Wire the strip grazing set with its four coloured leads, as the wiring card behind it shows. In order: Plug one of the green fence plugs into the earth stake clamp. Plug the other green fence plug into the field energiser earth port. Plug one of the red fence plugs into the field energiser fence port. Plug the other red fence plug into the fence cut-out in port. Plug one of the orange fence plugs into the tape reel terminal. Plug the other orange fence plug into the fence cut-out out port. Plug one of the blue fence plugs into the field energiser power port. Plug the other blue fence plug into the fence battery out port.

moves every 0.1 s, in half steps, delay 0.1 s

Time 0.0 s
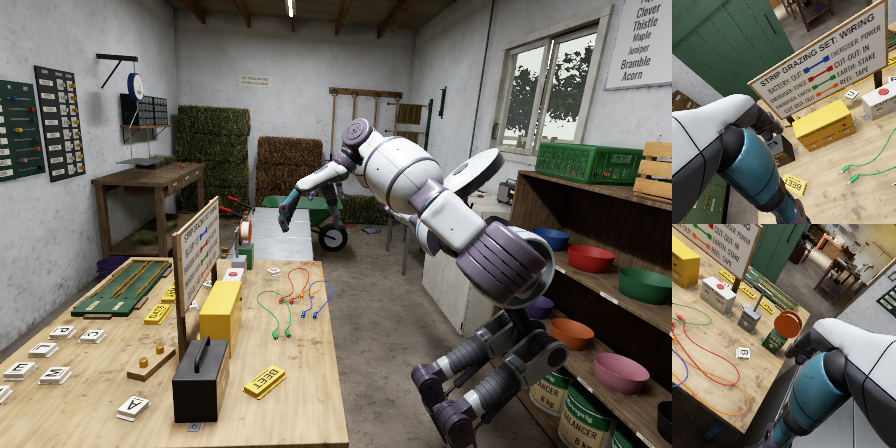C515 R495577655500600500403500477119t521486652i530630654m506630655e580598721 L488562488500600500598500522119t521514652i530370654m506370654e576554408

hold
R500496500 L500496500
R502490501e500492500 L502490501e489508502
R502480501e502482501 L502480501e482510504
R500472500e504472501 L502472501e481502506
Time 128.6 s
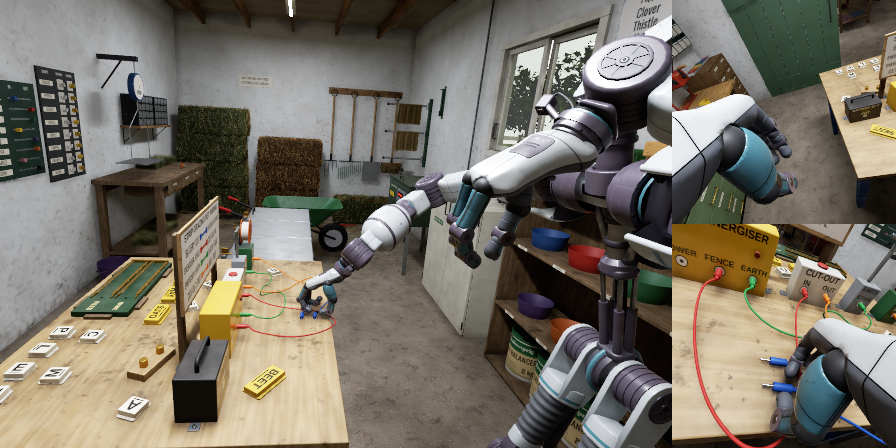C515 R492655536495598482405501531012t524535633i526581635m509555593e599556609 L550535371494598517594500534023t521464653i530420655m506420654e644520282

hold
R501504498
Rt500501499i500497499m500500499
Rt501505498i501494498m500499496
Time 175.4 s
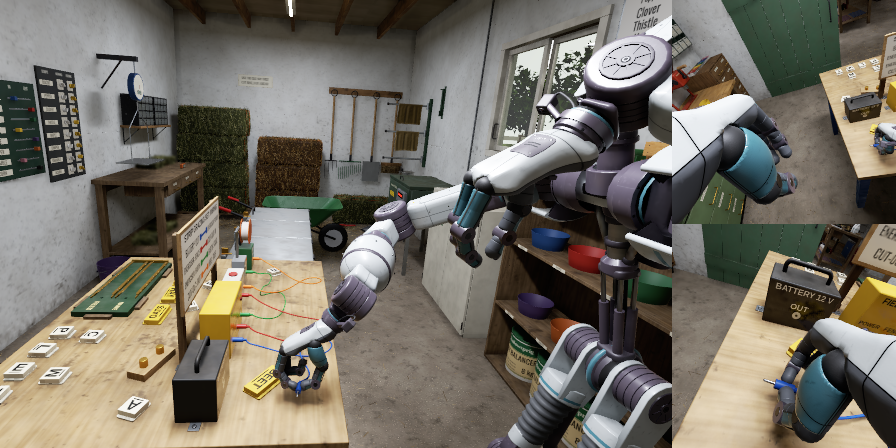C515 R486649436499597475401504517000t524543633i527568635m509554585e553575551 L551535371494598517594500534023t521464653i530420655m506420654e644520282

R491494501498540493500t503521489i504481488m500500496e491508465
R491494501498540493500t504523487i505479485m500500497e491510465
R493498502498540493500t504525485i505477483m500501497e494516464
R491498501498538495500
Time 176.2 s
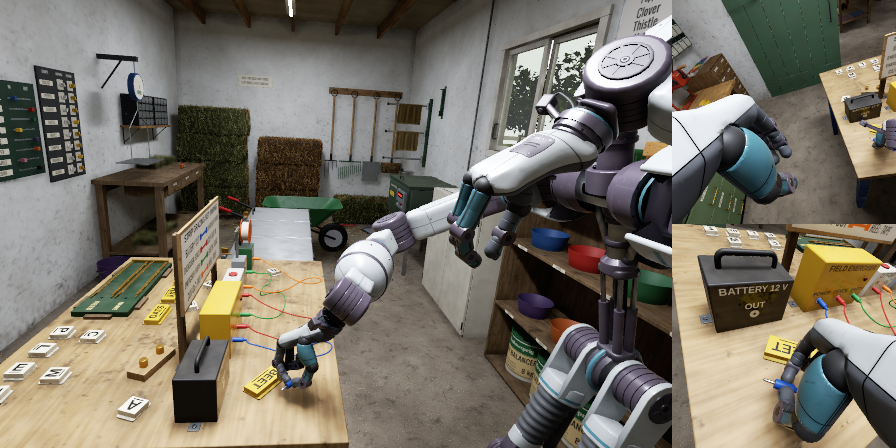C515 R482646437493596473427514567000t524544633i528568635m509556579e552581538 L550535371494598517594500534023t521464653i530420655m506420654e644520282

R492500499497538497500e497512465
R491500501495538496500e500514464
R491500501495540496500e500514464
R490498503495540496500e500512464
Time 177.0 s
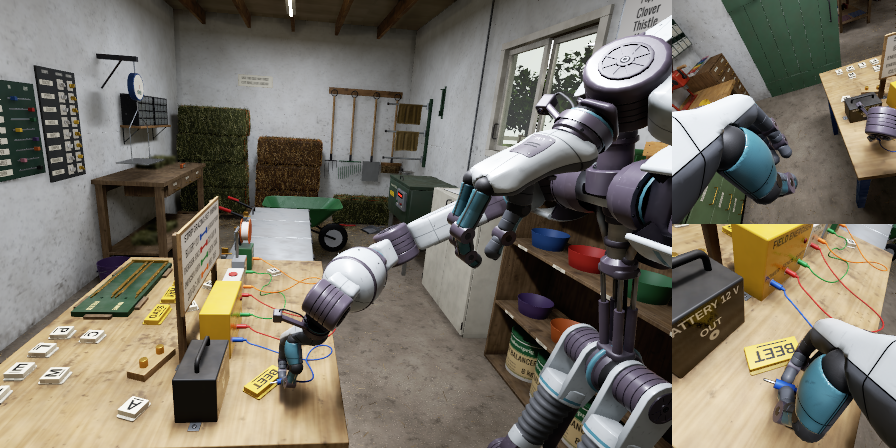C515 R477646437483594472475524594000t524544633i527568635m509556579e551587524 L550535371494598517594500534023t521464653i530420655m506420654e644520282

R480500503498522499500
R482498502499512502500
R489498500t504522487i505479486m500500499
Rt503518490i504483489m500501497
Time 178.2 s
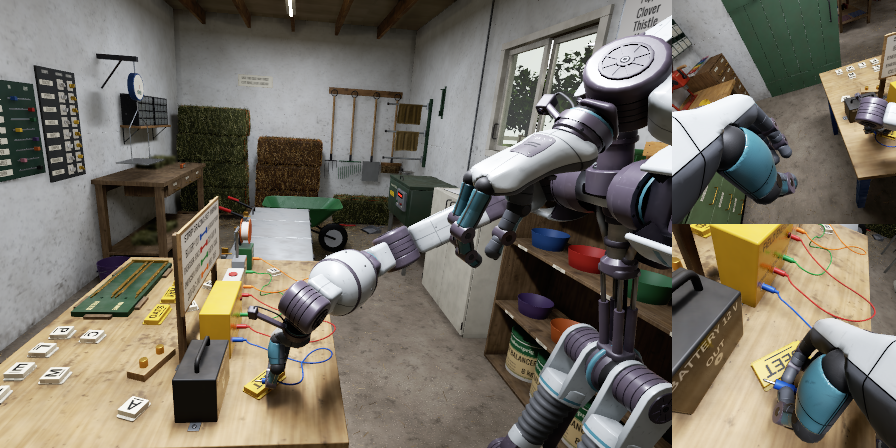C515 R466647438479595475492524597000t524543633i527568635m509556577e548584512 L550535371493598517594500534023t521464653i530420655m506420654e644520282

R446506498t503518490i504483489e484474456
R458504498502500501500t503521489i504481488
R464500500t504523487i505479486
R477502498t504525485i505477484
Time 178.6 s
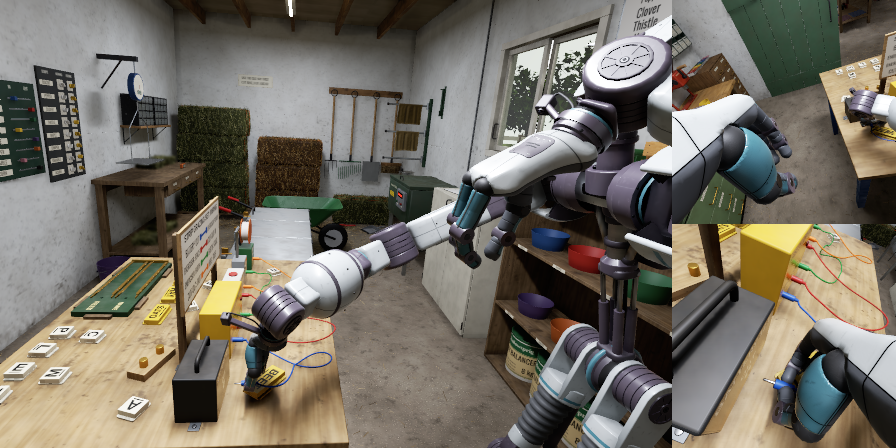C515 R456648437480595478492521597000t524543632i527568635m509556578e546580505 L550535371494598517594500534023t521464653i530420655m506420654e644520282

R489502500
R496498499t504524486i505478485
Rt503520489i504481488m500500499
Rt502516491i503485490m500501497
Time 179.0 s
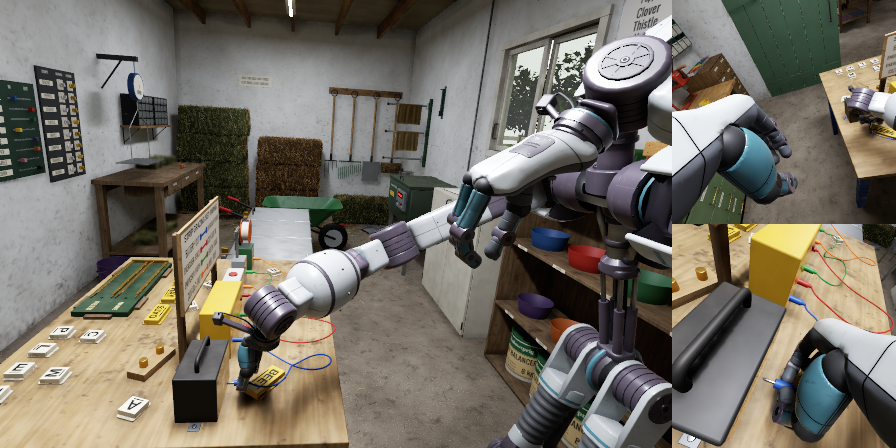C515 R452649437480595478492521597000t525544633i528568635m509556578e546579503 L550535371494598517594500534023t521464653i530420655m506420654e644520282

Rt502512493i502488493m500501498
Rt502511494i502489494
Rm500499502
hold
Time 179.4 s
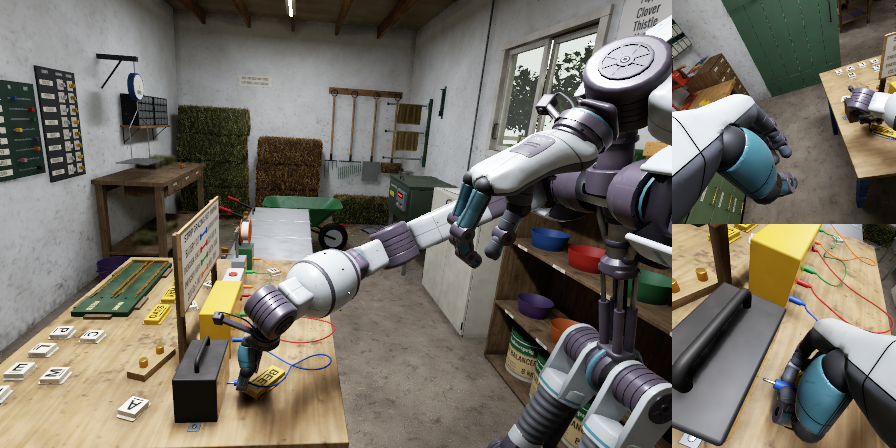C515 R452648437479595478492521597000t524543632i527568635m509557576e546579503 L550535371494598517594500534023t521464653i530420655m506420654e644520282

R500502500
R498502499
R494500498
R490500499
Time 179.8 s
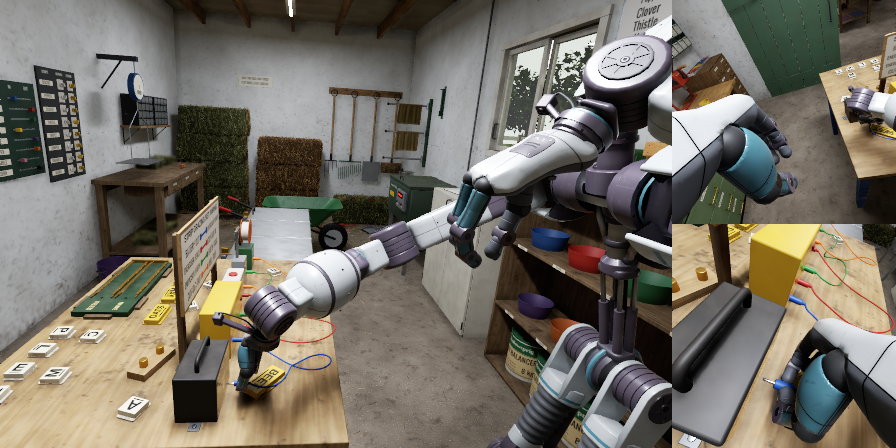C515 R452649437480595478492521597000t524543632i527568635m509556578e546579502 L550535371494598517594500534023t521464653i530420655m506420654e644520282

R487500500
hold
R496498501
Rt502513494i502488493m500500501
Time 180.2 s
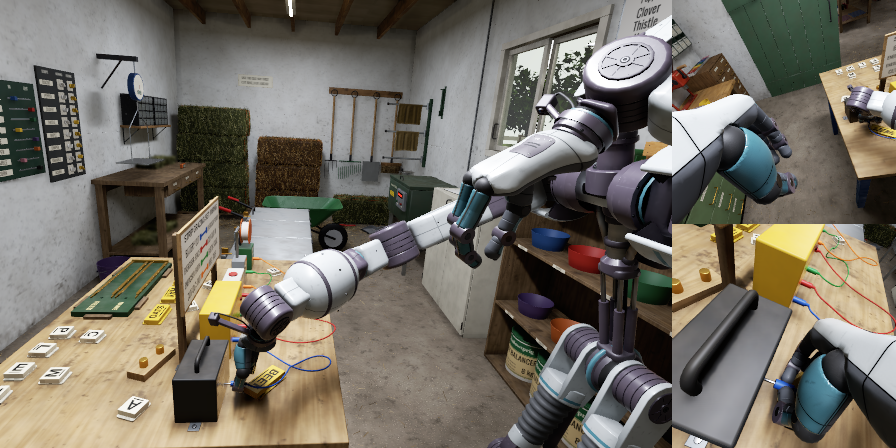C515 R450649437480595478492521597000t525543632i527568635m509556578e545579501 L550535371494598517594500534023t521464653i530420655m506420654e644520282

Rt502516492i503486491
Rt502512494i502489494
hold
hold
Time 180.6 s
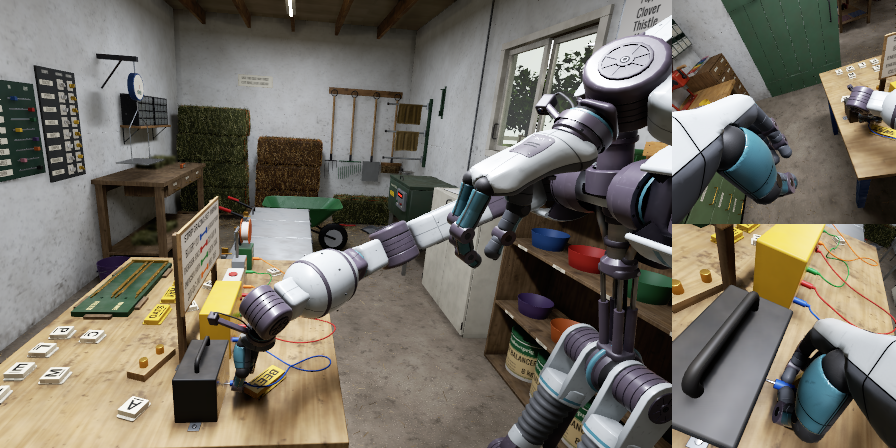C515 R450649437479595478492521597000t525543632i527568635m509556579e545578500 L550535371494598517594500534023t521464653i530420655m506420654e644520282

R492500497501506498500
R484500497501512496500
R481498493501514496500
R480500495501514498500t502514493i503487492
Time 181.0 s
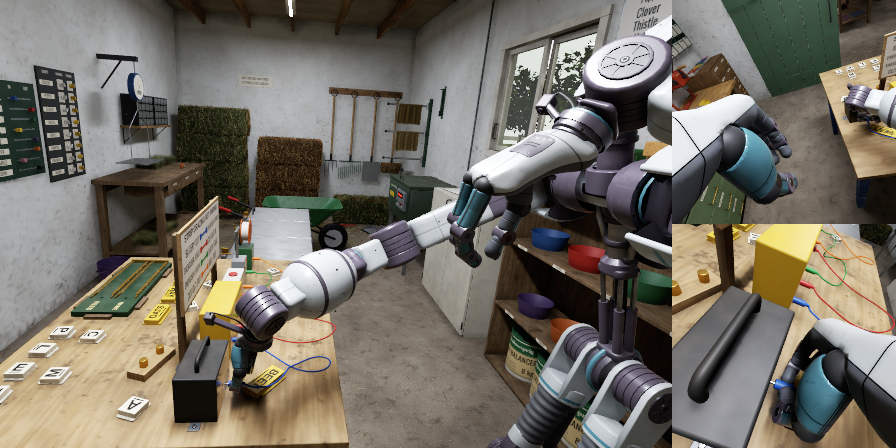C515 R449649437480596479496521598000t524543632i527568635m509556579e545577496 L551535371494598517594500534023t521464653i530420655m506420654e644520282

R478500496501514498500t503517491i503485490
R477500498501512498500t504519490i504482489
Rt505522488i502480487
R488500498t506523487i504477484
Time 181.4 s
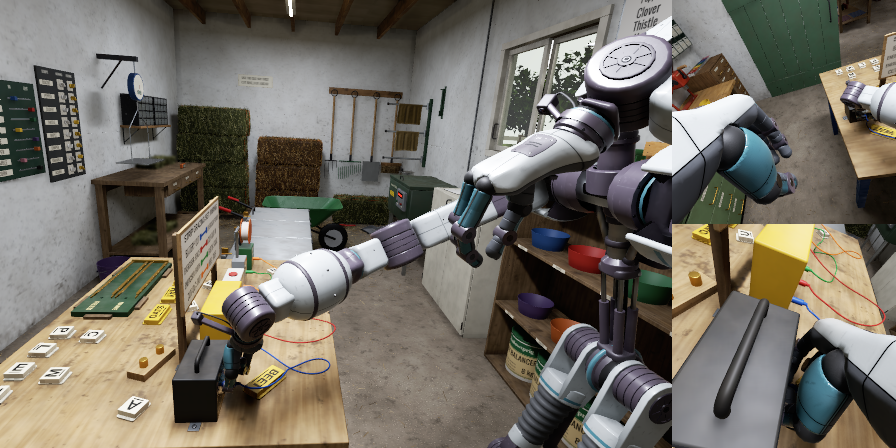C515 R446649436480596481506521598000t522544632i529568635m509556579e544574488 L551535371493598517594500534023t521464653i530420655m506420654e644520282

R490500499500502500500t507524486i505476483
hold
Rt507524486
R489500500500498500500
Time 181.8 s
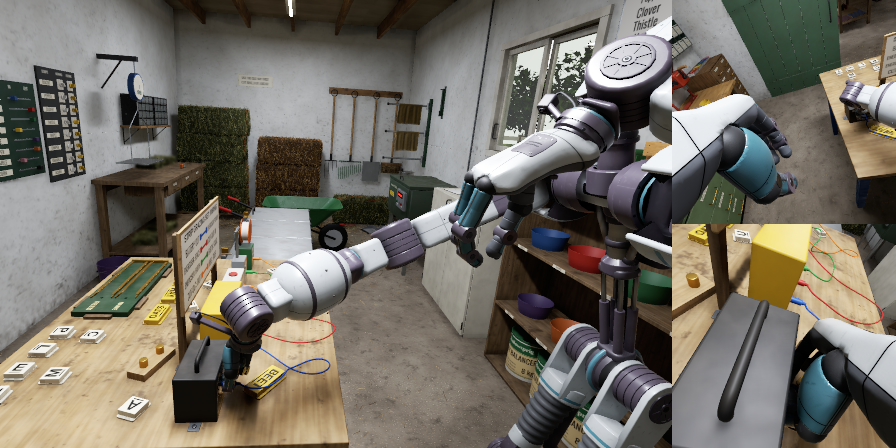C515 R446648436479596481508521597000t521544632i528569636m509556579e544574487 L551535371493598517594500534023t521464653i530420655m506420654e644520282

R491500501500492500500
R496500501501486503500
R499500502501484503500
R501500503499484502500
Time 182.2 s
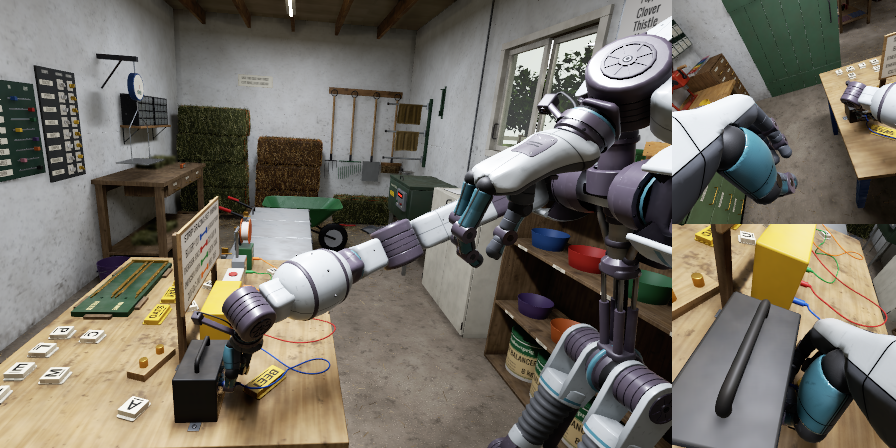C515 R446648436479596480501520598000t521544632i528568636m509556579e544575491 L551535371493598518594500534023t521464653i530420655m506420654e644520282

R502500501
R502500501500494500500
R500500500500498500500
hold
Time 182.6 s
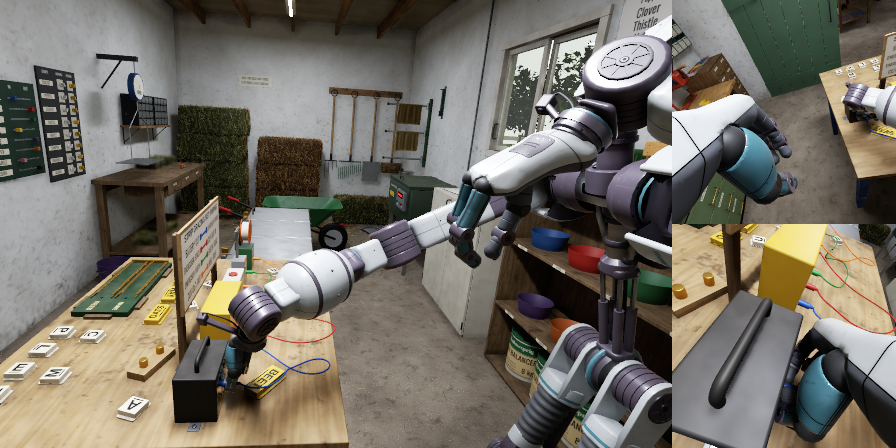C515 R446649437480596479495521598000t523544632i528568635m509556579e545576494 L550535371494598517594500534023t521464653i530420655m506420654e644520282

Rt504519490i504481488
Rt501507497i501493496
Rt500499500i501500500
Ri501500500
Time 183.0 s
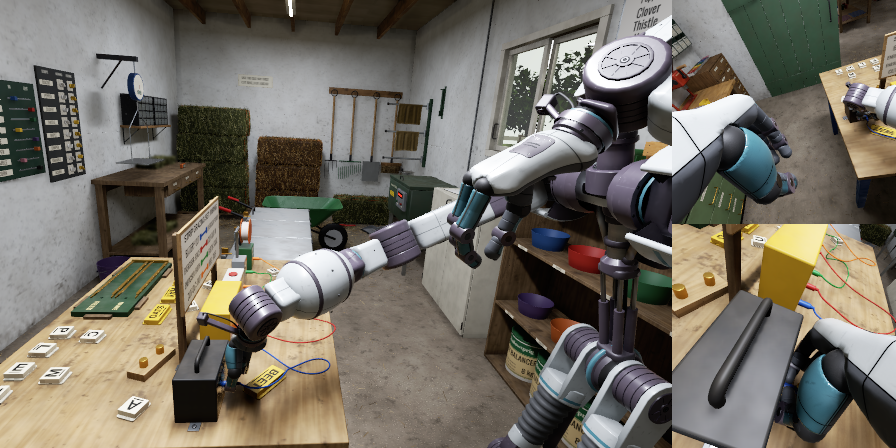C515 R446649437480596479495521598000t522544633i527568636m509556579e545576494 L550535371494598517594500534023t521464653i530420655m506420654e644520282

Rt500499500i500501500
hold
Rt500497499i499503499
Rt501493500i499509499m500499504
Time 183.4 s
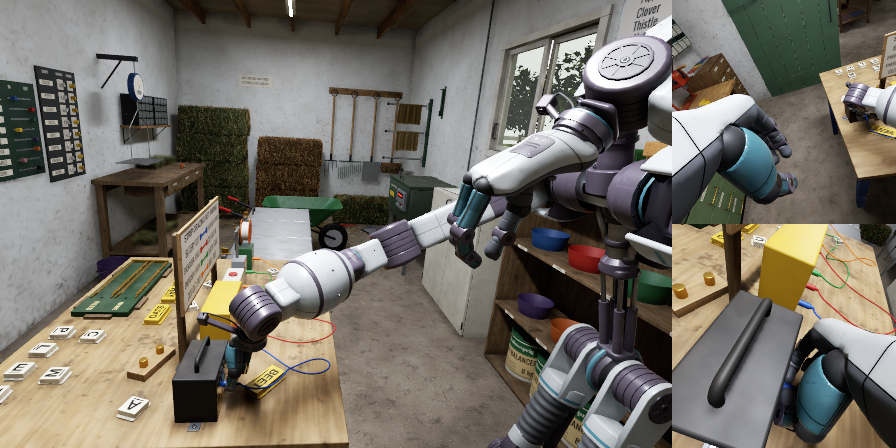C515 R446649437480596479495521598002t522541633i528571636m509556579e545576494 L550535371494598517594500534023t521464653i530420655m506420654e644520282

Rt501490500i498513499m500498508
Rt502494501i499508500m500498509
Rt501499500m500499509
Rt501503500i500499500m500500506
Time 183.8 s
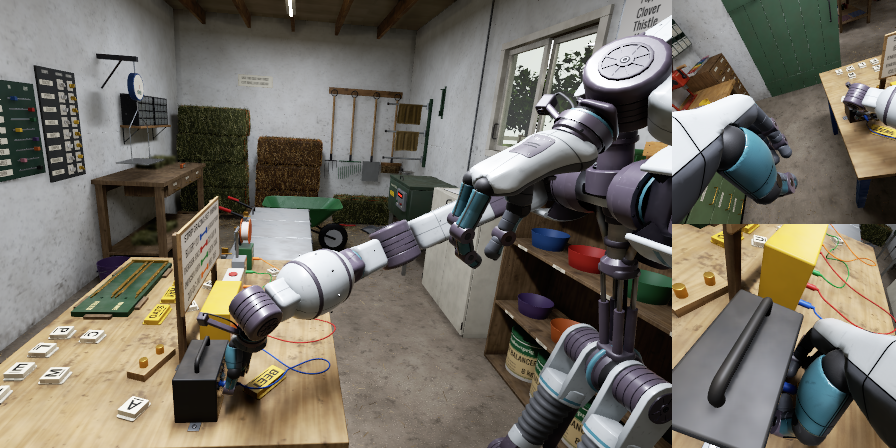C515 R446649436480596479495521598014t524534633i526582635m509554588e545576494 L550535371494598517594500534023t521464653i530420655m506420654e644520282

Ri500499500m500501504
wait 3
Rm500500501
hold
R500498500
R503486499
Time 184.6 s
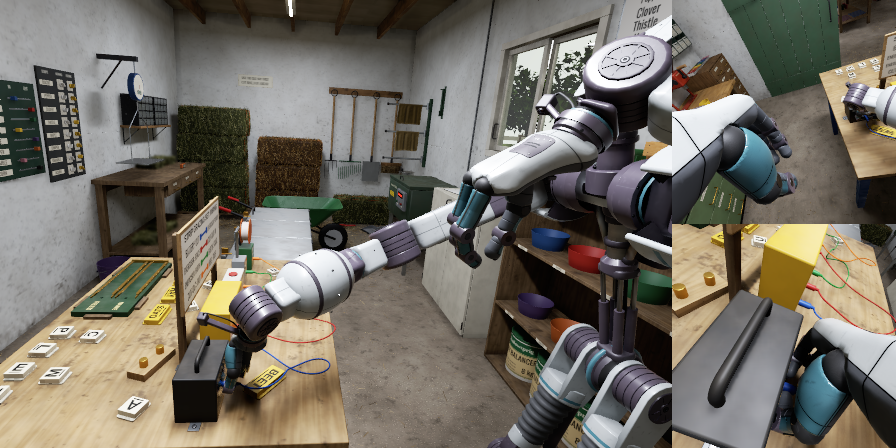C515 R446649437480596479495521598011t524536633i526581635m509554593e545576494 L550535371494598517594500534023t521464653i530420655m506420654e644520282

R508470501e493490521
R523456502
R539452505
R557452507
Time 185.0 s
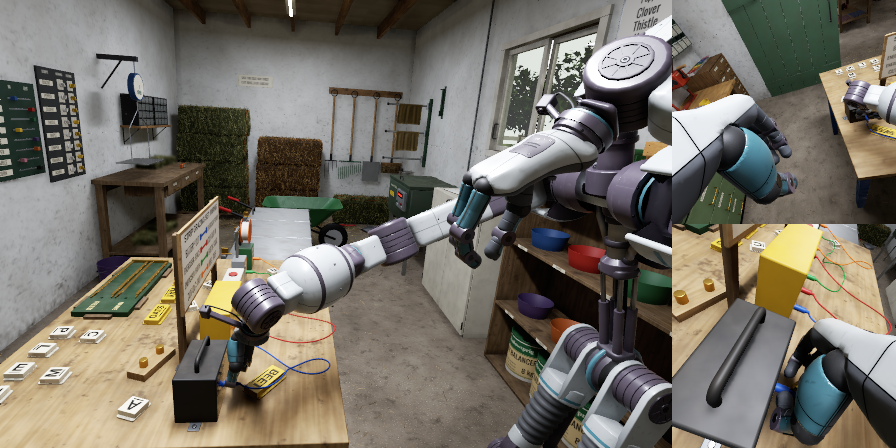C515 R448643436479595479495521598011t524536633i526581635m509554593e544575498 L550535371494598518594500534023t521464653i530420655m506420654e644520282

R569452507
R576452506e507512560
R575454505e505508551
R572452506e506506542
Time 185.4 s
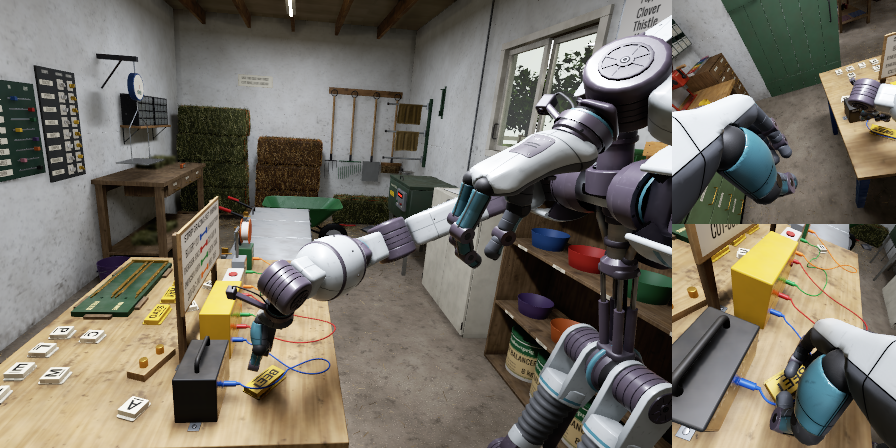C515 R462633438479595479495521598011t524536633i526581635m509554593e545578511 L550535371494598518594500534023t521464653i530420655m506420654e644520282

R569452507e503496539
R568450505e488462547
R568450505e474430550
R568450507e470418549
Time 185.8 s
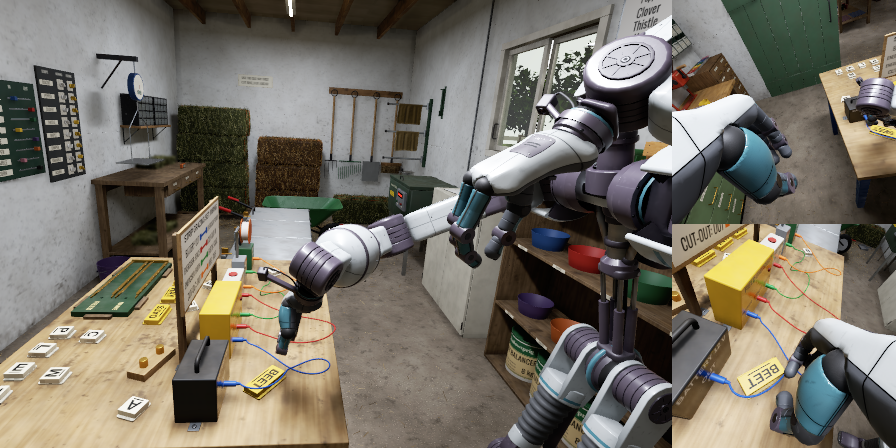C515 R477623439479595478495521598011t524536633i526581635m509554593e545576521 L550535371494598518594500534023t521464653i530420655m506420654e644520282

R568452507e475422540
R557460505e483436530
R545466505e488448521
R527482503e492472510
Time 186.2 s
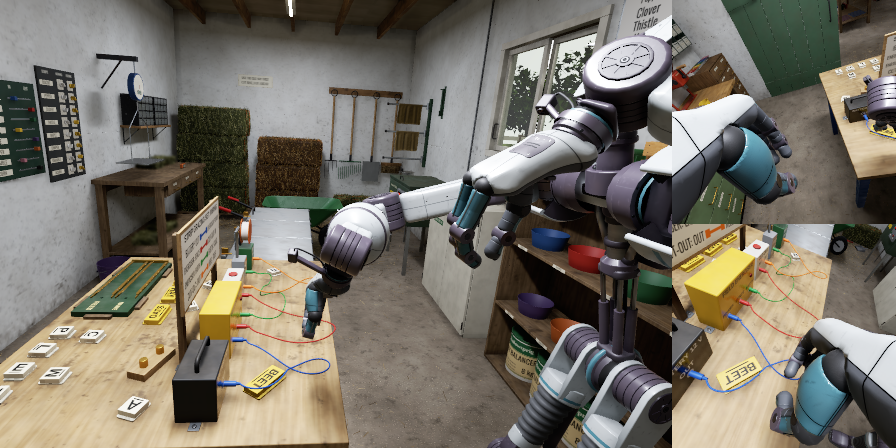C515 R491612440478595479495521598011t524536633i526581635m509554593e540559530 L550535371494598518594500534023t521464653i530420655m506420654e644520282

hold
hold
hold
hold
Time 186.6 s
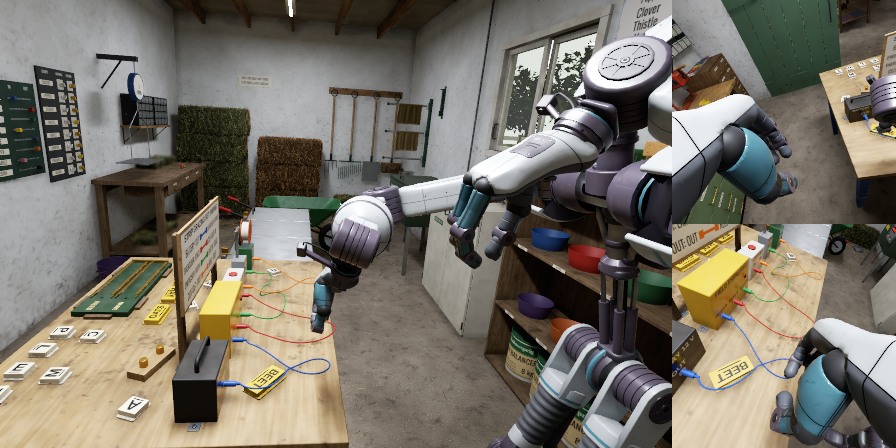C515 R494611441480596479495521598011t524536633i526581635m509554593e539557531 L550535371494598518594500534023t521464653i530420655m506420654e644520282

hold
R501500498
R501500498
hold
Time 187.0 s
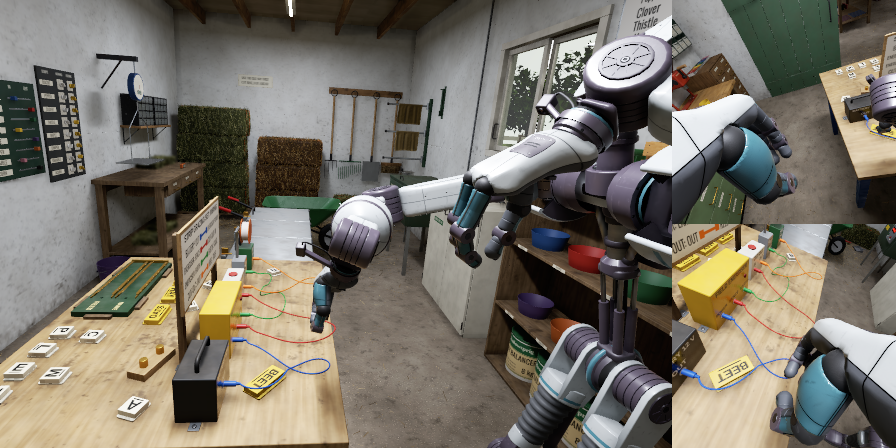C515 R494611440480596479495521598011t524536633i526581635m509554593e539557531 L550535371494598517594500534023t521464653i530420655m506420654e644520282

hold
hold
hold
hold
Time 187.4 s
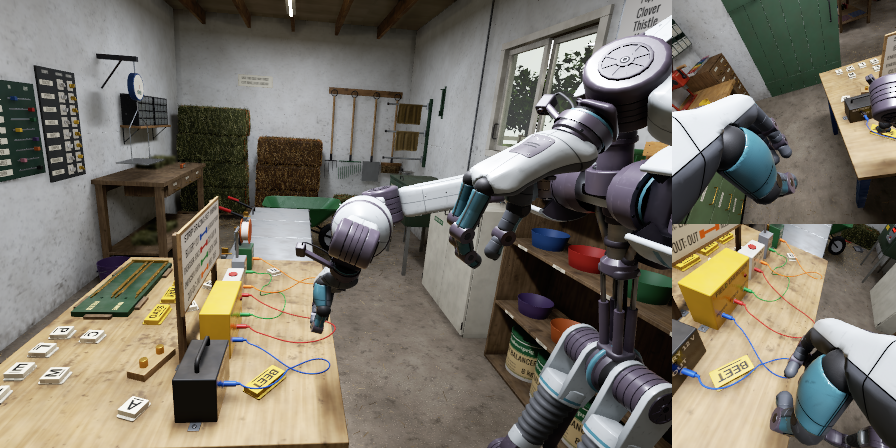C515 R494611440480596479495521598011t524536633i526581635m509554593e539557531 L550535371494598517594500534023t521464653i530420655m506420654e644520282

hold
hold
hold
hold
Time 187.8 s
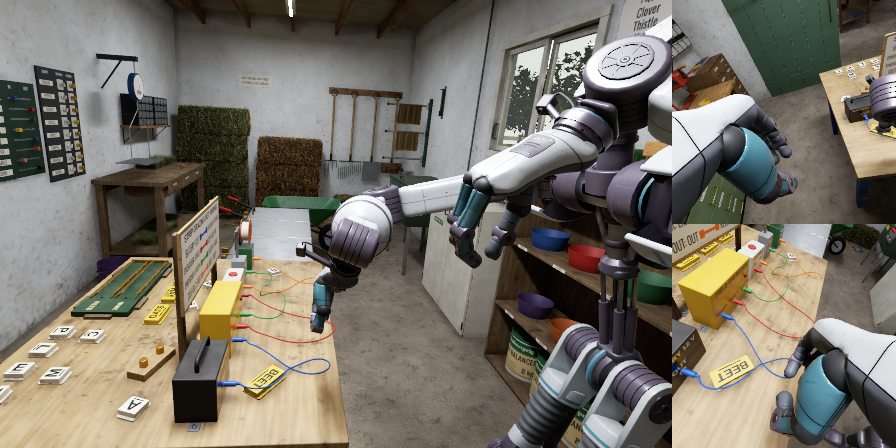C515 R494611440480596479495521598011t524536633i526581635m509554593e539557531 L550535371494598517594500534023t521464653i530420655m506420654e644520282

done
